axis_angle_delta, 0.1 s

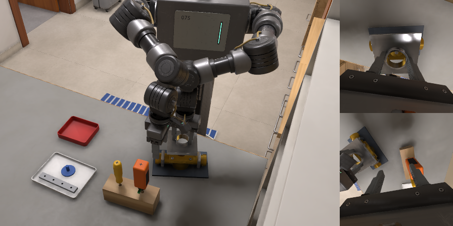R 644 -106 266, 0 0 -100, 97 -24 0, 64. L 495 -36 150, 1 0 -100, -21 -98 0, 52. Base. Camera 1359 -41 1094, -73 -4 -69, -9 100 3

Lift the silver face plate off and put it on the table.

right position: 0.0 0.0 0.0; rotation: 0.07 -0.99 0.08 0.1
left position: 0.0 0.0 0.3; gripper: 4.0
base: 0.0 0.0 0.0
